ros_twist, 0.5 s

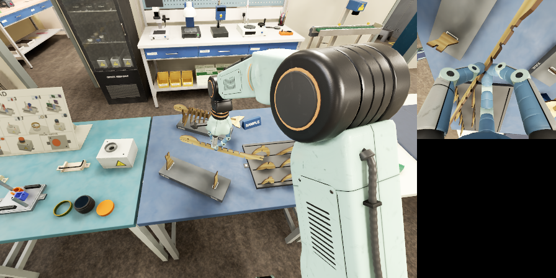R 503 99 137, -4 3 -100, 88 -47 -5, 2, tips 0 -11 147, 6 5 146, -6 5 146. Base. Camera 52 199 662, 68 -10 -73, -14 -99 0

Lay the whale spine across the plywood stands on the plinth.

twist: {linear: {x: -0.053, y: 0.198, z: -0.007}, angular: {x: 0.01, y: 0.00, z: -0.19}}
gripper: {position: 0.000}
thumb: {thumb_x: 0.000, thumb_y: 0.000, thumb_z: 0.000}
index: {index_x: 0.000, index_y: 0.000, index_z: 0.000}
middle: {middle_x: 0.000, middle_y: 0.000, middle_z: 0.000}
cmd_vel: {linear: {x: 0.000, y: 0.000}, angular: {z: 0.000}}
